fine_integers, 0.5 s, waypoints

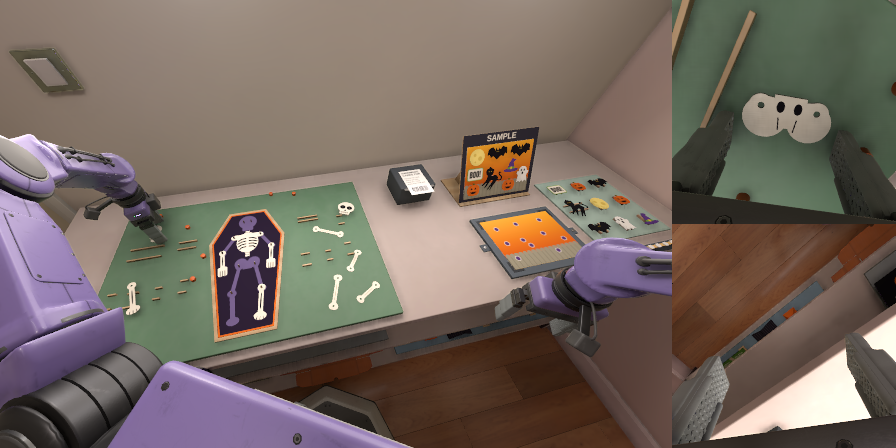R 399 -304 898, 0 0 -100, 0 100 0, 94. L 418 662 828, 0 0 -100, 69 73 0, 78. Base. Head 16 50. Camera 124 22 1409, 61 18 -77, 28 -96 0
39918,-30385,89822,-1,-31414,3,9400,41826,66209,82786,11573,29200,-16,7779,0,0,0,2861,8774

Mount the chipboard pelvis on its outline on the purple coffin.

39918,-30416,89812,-1,-31415,-2,9400,41857,66202,82275,11481,29228,14,3763,1,0,-1,2861,8774
